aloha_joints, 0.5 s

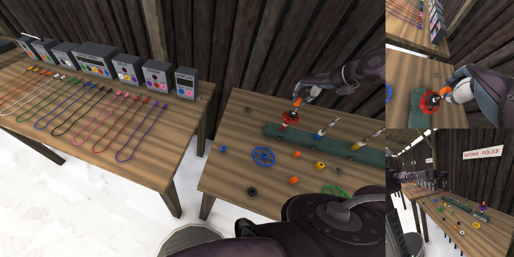R joints 52 104 -59 93 115 -50 -28, 386 -507 195, 1 0 -100, 98 21 1, 9, tips 13 27 105, 20 48 106, 5 50 105, -9 35 47, -18 35 43. Torso joints 692. Base. Camera 120 -28 557, 58 -20 -79, -33 -95 0
[0.913, 1.812, -1.022, 1.619, 1.999, -0.867, -0.490, 0.11, 0.013, 0.027, 0.105, 0.020, 0.048, 0.106, 0.005, 0.050, 0.105, -0.009, 0.035, 0.047, -0.018, 0.035, 0.043, 0.692, 0.000, 0.000, 0.000]

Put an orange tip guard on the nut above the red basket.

[0.931, 1.822, -1.063, 1.587, 2.071, -0.880, -0.606, 0.00, 0.015, 0.042, 0.100, 0.018, 0.040, 0.103, 0.005, 0.043, 0.102, -0.008, 0.035, 0.047, -0.018, 0.035, 0.043, 0.692, 0.000, 0.000, 0.000]
